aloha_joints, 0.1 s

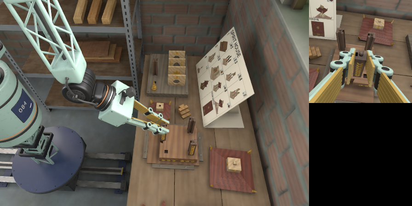R joints 17 40 134 -19 -42 4, 800 -151 208, 73 1 -68, 0 -100 -1, 23. Torso joints 202. Camera 812 -578 941, -5 59 -81, 100 6 -2
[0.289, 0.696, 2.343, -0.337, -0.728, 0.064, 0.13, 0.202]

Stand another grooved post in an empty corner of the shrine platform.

[0.323, 0.726, 2.319, -0.358, -0.761, 0.046, 0.00, 0.202]
